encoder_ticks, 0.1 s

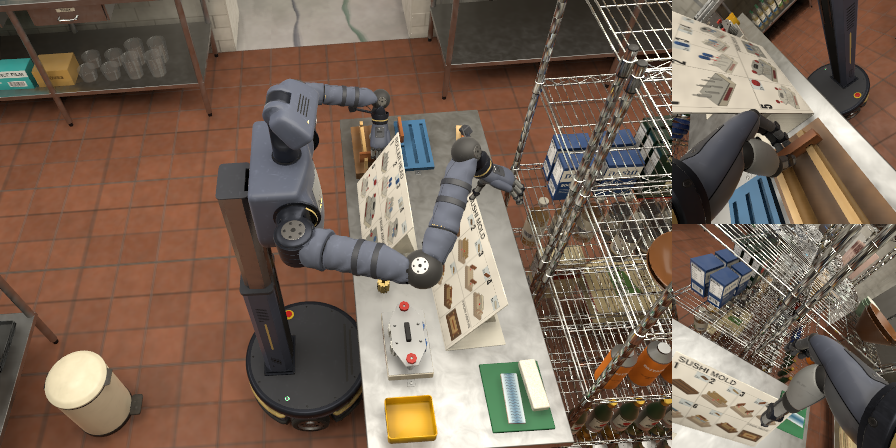R joints 95 25 -67 90 -119 97 -123, 607 -84 488, 0 0 -100, 100 0 0, 96, tips 15 -12 123, 21 106 124, 4 106 125, -13 107 122, -28 104 102. L joints -17 64 5 91 92 -83 -97, 324 475 93, -3 16 -99, 3 99 16, 6, tips 17 -34 126, 21 -56 123, 5 -55 122, -10 -40 66, -21 -39 60. Torso joints 896. Base. Camera 196 -1121 1758, -2 61 -79, 100 -4 -5
3130,2337,1282,3075,697,3151,651,96,15,-12,123,21,106,124,4,106,125,-13,107,122,-28,104,102,1858,2775,2105,3083,3098,1106,943,6,17,-34,126,21,-56,123,5,-55,122,-10,-40,66,-21,-39,60,896,0,0,2048

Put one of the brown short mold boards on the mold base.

3130,2337,1282,3074,697,3150,651,96,15,-12,123,21,106,124,4,106,125,-13,107,122,-28,104,102,1852,2774,2106,3088,3092,1114,951,0,18,-53,120,20,-48,120,5,-48,117,-10,-40,66,-21,-39,59,896,0,0,2048
